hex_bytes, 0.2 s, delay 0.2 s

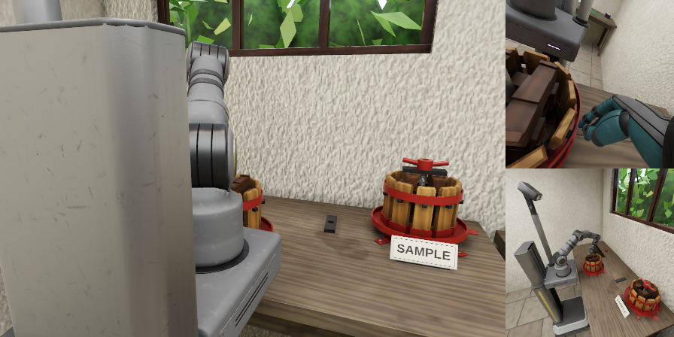R -172 295 931, 34 94 -3, -71 23 -67, 0, tips 14 42 100, 22 44 106, 4 35 101. Base. Camera 444, 0 26 97, 100 0 0

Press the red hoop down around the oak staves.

80D7F47FF800800800FFF800800800800800800800800800800800800
